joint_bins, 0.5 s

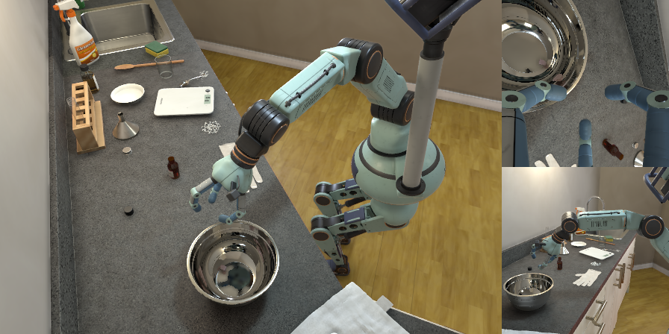R joints -59 33 56 -24 52 86, 432 590 159, 44 37 -82, 86 -42 28, 55, tips 0 -35 137, 31 18 138, -31 18 138. Torso joints 161. Camera 231 1058 838, 15 -67 -73, -98 -20 -1

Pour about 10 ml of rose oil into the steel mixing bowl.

169 102 170 157 99 82 157 128 120 132 135 131 132 121 132 132 128
